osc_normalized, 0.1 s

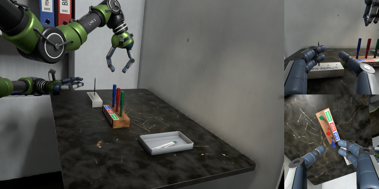R 568 217 982, -7 0 -100, -98 20 7, 30, tips 0 -24 145, 12 23 146, -12 23 146. L 425 399 868, 98 -6 17, -5 -100 -5, 30, tips 0 24 145, 12 -23 147, -12 -23 147. Base. Camera 347 -709 1161, 33 90 -29, 95 -31 9

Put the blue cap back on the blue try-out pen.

[0.000, 0.000, 0.000, 0.000, 0.000, 0.000, 0.53, 0.000, 0.000, 0.000, 0.000, 0.000, 0.000, 0.000, 0.000, 0.000, 0.000, 0.000, 0.000, 0.000, 0.000, 0.000, 0.53, 0.000, 0.000, 0.000, 0.000, 0.000, 0.000, 0.000, 0.000, 0.000, 0.000, 0.000, 0.000]
